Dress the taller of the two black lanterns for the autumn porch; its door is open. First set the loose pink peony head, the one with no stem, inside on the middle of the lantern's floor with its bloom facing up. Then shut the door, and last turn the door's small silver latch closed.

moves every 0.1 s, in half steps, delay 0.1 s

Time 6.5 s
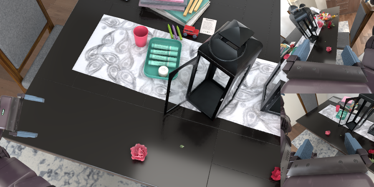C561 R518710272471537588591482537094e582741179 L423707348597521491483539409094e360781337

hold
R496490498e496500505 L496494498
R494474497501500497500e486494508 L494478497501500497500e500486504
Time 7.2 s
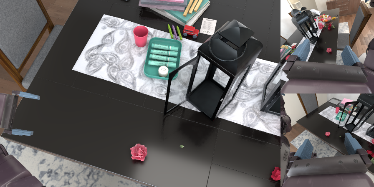C561 R517703272472537589591481537094e578738179 L422700347598520491484540410094e360776338

R509508504e499512503 L509502504
Re502502503
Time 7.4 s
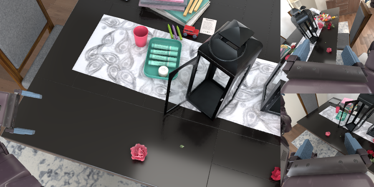C561 R519705272471537588591482537094e576740179 L424701348597521491483539409094e361775340

hold
hold
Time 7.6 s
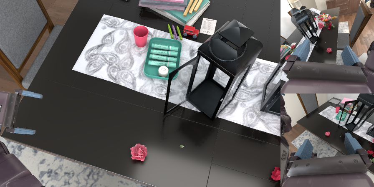C561 R518704272471537588591482537094e577740179 L423700348597521491483539409094e361775340

hold
L502500499
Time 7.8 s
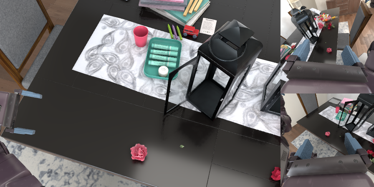C561 R519704272471537588591482537094e577740179 L423700348597521491483539409094e361775340

L506498499502504499500e497498499
L513496499502508496500e498496501
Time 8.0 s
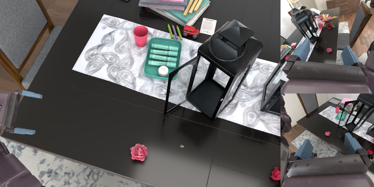C561 R518704272471537588591482537094e577740179 L423700347597521491483539409094e361775340

L522494499503512494500e498496501
L529494497507514492500e499496503
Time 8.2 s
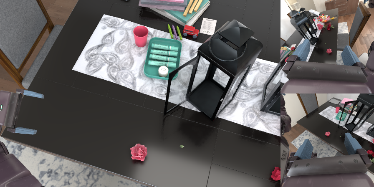C561 R518704272471537588591482537094e577740179 L425700347597520488481540410094e361775340

L536492495507516489500e497492502
L541492495505520485500e497494502
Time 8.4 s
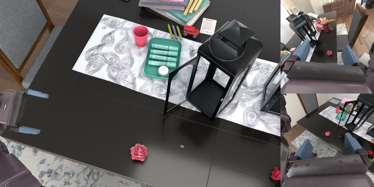C561 R518704272471537588591482537094e576740179 L428699347597517484478543413094e361774340

L548492495506522483500e497494502
L552492498506522478500e497492502
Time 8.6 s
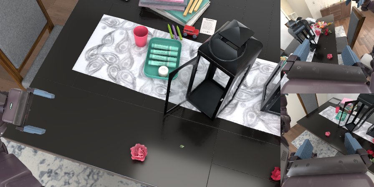C561 R518704272471537588591482537094e577740179 L433698347596513477474546415094e360774340

L556492498504520475500e497492502
L558496501500518472500e498494501
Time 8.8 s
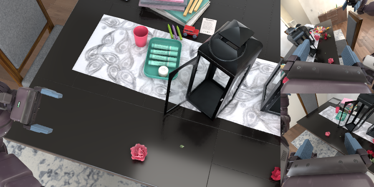C561 R518704272471537588591482537094e577740179 L438697347595506470471550419094e360773341

L563498505499514470500e499492503
L564502511496510470500e494490501
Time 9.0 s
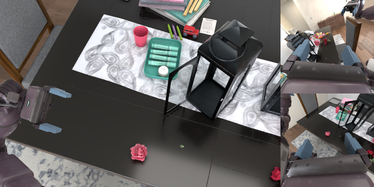C561 R519704272471537588591482537094e577740179 L445697347593497464471553420094e360772341

L566508515492504470500e497490502
L569518523490498471500e496492500
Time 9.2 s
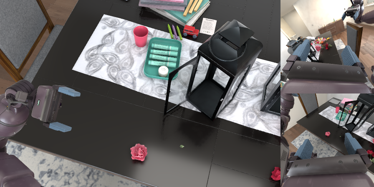C561 R518704272471537588591482537094e577740179 L451698348591487461474555421094e359771341

L570526529487492473500e493490500
L568538535485484478500e492490498
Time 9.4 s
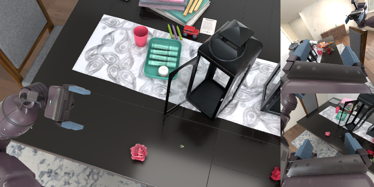C561 R519704272471537588591482537094e577740179 L459700351590476463481555418094e359770342

L569552539484476484500e492488498
L569568543485470490500e492490498
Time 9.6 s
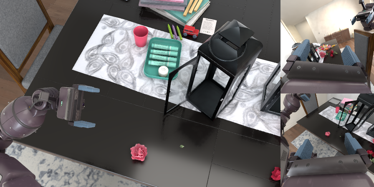C561 R518704272471537588591482537094e577740179 L465704355590468470490551415094e359769342

L567586544485466497500e492490498
L562602543485462506500e489488497
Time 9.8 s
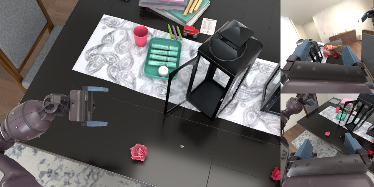C561 R519704272471537588591482537094e577740179 L473711360591464481500547412094e358769342

L551618537486460515500e490490494
L544632532489460525500e488488495
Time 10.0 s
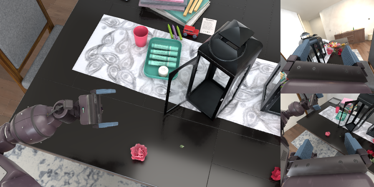C561 R518704272471537588591482537094e577740179 L478722364594466496511542410094e357768341

L535642524491462533500
L527648515490468538500
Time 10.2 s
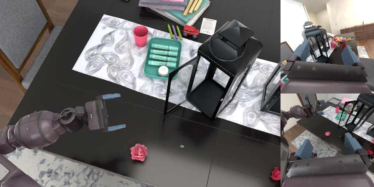C561 R518704272471537588591482537094e577740179 L483736367596475510520541411094e357767341

L520644502484474541500e498488504
L516638491477482541500e502494508
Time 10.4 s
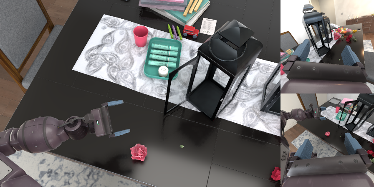C561 R519704272471537588591482537094e577740179 L485751368597488521524540412094e356767341

L516630479467488540500e510492517
L515620473463492535500e515492522
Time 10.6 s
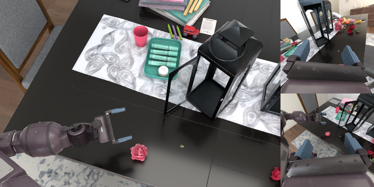C561 R518704272471537588591482537094e577740179 L486765367596503527524535410094e356766341

L512604465461496532500e518492524
L506594462462498531500e516494523
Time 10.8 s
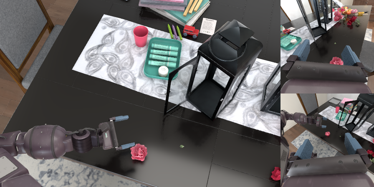C561 R519704272471537588591482537094e577740179 L488777364594518528523525406094e358766343

L502584464466500529500e519494521
L499572466471500526500e513494518
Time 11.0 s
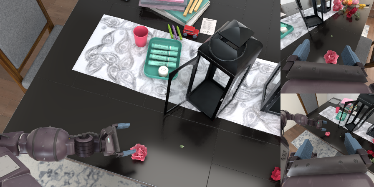C561 R518704272471537588591482537094e577740179 L488786360592531526522515404094e359766345

L495558468475500521500e513494515
L496546472480500518500e511494515
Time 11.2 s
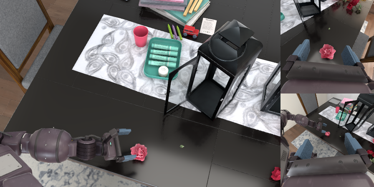C561 R518704272471537588591482537094e577740179 L488793357588541522521507403094e361766346

L496534481486500512500e508496509
L497522488492500509500e505496509
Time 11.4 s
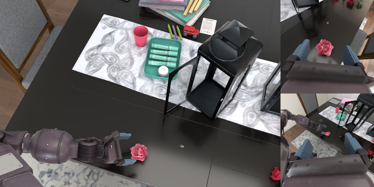C561 R518704272471537588591482537094e577740179 L488798354586547520521502402094e362766348

L499510494e503498505
L501502497e499498503
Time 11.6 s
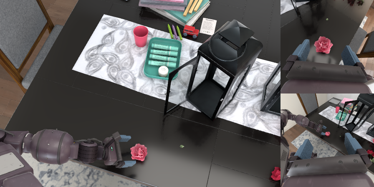C561 R518704272471537588591482537094e577740179 L488800353585550519521500402094e362765348

R500500500 Le498498501
hold
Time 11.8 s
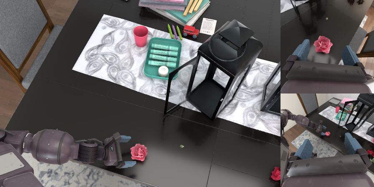C561 R518704272471537588591482537094e577740179 L488800353585550518521500402094e363765349

hold
L505514504
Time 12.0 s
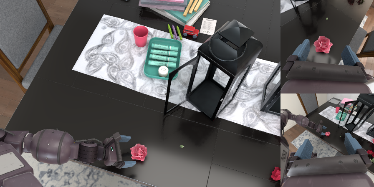C561 R518704272471537588591482537094e577740179 L487800353585550518521500402094e363765349

L509530511
L515544514
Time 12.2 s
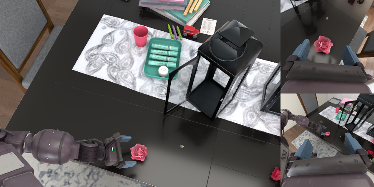C561 R518704272471537588591482537094e577740179 L488802353585550518521500402094e363766349

L521550516e521532500
L524546514497502499500e525534499
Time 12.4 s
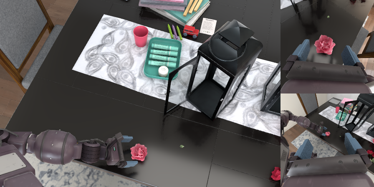C561 R518704272471537588591482537094e577740179 L490806355585550518521500402094e365768349

L525538511e525532499
L525530507500500500500e526528501
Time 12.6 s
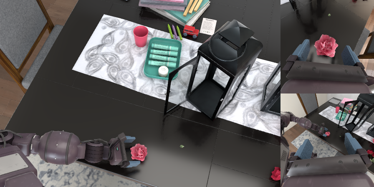C561 R519704272471537588591482537094e577740179 L492811356585550517520499402094e367772349

L525526504e527526503
L525524504e525522504
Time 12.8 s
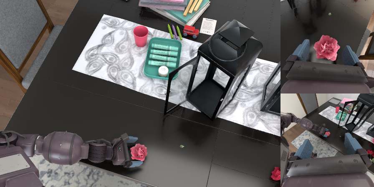C561 R518704272471537588591482537094e577740179 L494814357585550518521500402094e370775349

L524522505e520520502
L515512503
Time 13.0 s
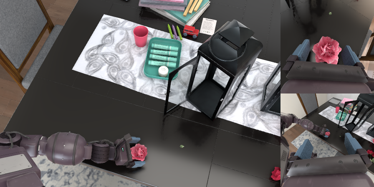C561 R519704272471537588591482537094e577740179 L497816358585550518521500402094e372777349

hold
hold
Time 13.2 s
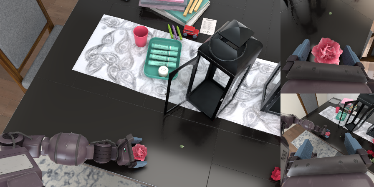C561 R518704272471537588591482537094e577740179 L498817358585550518521500402094e374779349

L497500499500500500460
hold
L500500500
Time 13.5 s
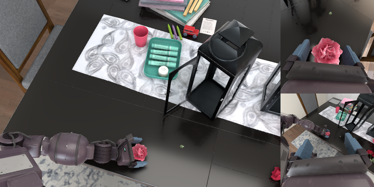C561 R518704272471537588591482537094e577740179 L498817358585550518521500402094e374779349

hold
hold
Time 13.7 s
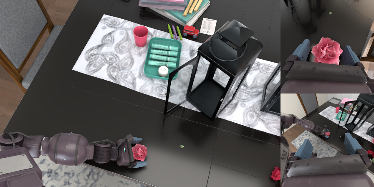C561 R518704272471537588591482537094e577740179 L498817358585550518521500402094e374779349

hold
L500498500
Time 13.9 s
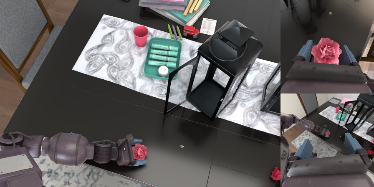C561 R518704272471537588591482537094e577740179 L498817358585550518521500402076e374779349

L500486500
L499470503
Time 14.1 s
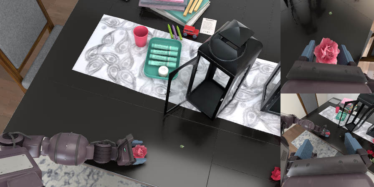C561 R518704272471537588591482537094e577740179 L498817358585550518521500402063e374779349

L503456512
L506452522
